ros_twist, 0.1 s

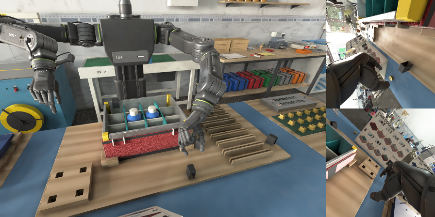R 493 -296 206, 0 0 -100, 100 0 0, 32, tips 13 8 104, 13 70 105, 5 37 62, -8 34 55, -18 33 50. L 734 103 126, 67 3 -74, 11 98 14, 22, tips 13 -15 104, 13 -64 105, 5 -36 63, -8 -34 55, -18 -33 50. Base. Camera 1034 -86 482, -82 25 -52, 28 96 1

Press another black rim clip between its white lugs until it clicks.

right_twist: {linear: {x: 0.000, y: 0.000, z: 0.000}, angular: {x: 0.00, y: 0.00, z: 0.00}}
right_gripper: {position: 0.032}
right_thumb: {thumb_x: 0.000, thumb_y: 0.000, thumb_z: 0.000}
right_index: {index_x: 0.000, index_y: 0.000, index_z: 0.000}
right_middle: {middle_x: 0.000, middle_y: 0.000, middle_z: 0.000}
right_ring: {ring_x: 0.000, ring_y: 0.000, ring_z: 0.000}
right_little: {little_x: 0.000, little_y: 0.000, little_z: 0.000}
left_twist: {linear: {x: 0.004, y: 0.001, z: -0.111}, angular: {x: 0.00, y: 0.00, z: 0.00}}
left_gripper: {position: 0.023}
left_thumb: {thumb_x: 0.000, thumb_y: 0.000, thumb_z: 0.000}
left_index: {index_x: 0.000, index_y: 0.000, index_z: 0.000}
left_middle: {middle_x: 0.000, middle_y: 0.000, middle_z: 0.000}
left_ring: {ring_x: 0.000, ring_y: 0.000, ring_z: 0.000}
left_little: {little_x: 0.000, little_y: 0.000, little_z: 0.000}
cmd_vel: {linear: {x: 0.000, y: 0.000}, angular: {z: 0.00}}
